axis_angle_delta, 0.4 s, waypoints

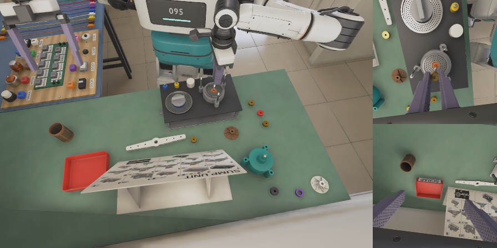R 418 -321 1124, 46 14 -88, -30 95 0, 128. L 280 170 984, 0 1 -100, -94 -34 0, 17. Base. Camera 769 166 1572, -43 -11 -90, -18 98 -3

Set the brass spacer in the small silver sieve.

right position: 0.0 0.0 0.0; rotation: 0.89 -0.31 0.32 0.1
left position: -0.2 -0.4 -1.6; rotation: -0.45 0.05 0.89 0.6; gripper: 0.0
base: 0.0 0.0 0.0
